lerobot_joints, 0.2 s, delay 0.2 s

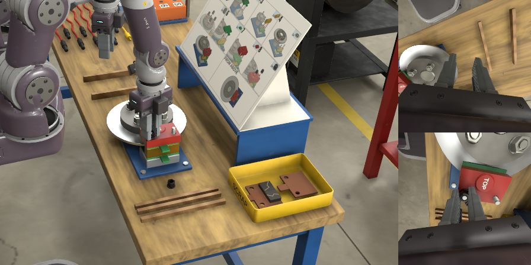R joints -15 14 41 108 0 17 86, 352 -109 114, 0 0 -100, 95 32 0, 17. L joints -3 2 32 120 0 26 -30, 332 176 190, 0 0 -100, 54 84 0, 31. Torso joints 747. Base. Camera -112 -1325 1070, 35 72 -59, 91 -40 6
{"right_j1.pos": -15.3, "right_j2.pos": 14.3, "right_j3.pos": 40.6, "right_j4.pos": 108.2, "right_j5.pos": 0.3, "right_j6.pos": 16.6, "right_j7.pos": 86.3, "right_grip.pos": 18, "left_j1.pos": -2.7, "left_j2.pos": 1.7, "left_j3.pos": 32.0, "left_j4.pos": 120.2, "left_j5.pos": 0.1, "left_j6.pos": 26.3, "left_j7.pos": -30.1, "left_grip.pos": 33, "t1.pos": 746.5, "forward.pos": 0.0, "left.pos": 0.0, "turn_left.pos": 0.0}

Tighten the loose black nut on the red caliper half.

{"right_j1.pos": -15.2, "right_j2.pos": 14.3, "right_j3.pos": 40.6, "right_j4.pos": 108.3, "right_j5.pos": 0.2, "right_j6.pos": 16.7, "right_j7.pos": 84.6, "right_grip.pos": 32, "left_j1.pos": -2.7, "left_j2.pos": 1.7, "left_j3.pos": 32.0, "left_j4.pos": 120.2, "left_j5.pos": 0.1, "left_j6.pos": 26.3, "left_j7.pos": -30.1, "left_grip.pos": 34, "t1.pos": 746.6, "forward.pos": -0.1, "left.pos": 0.0, "turn_left.pos": 0.0}
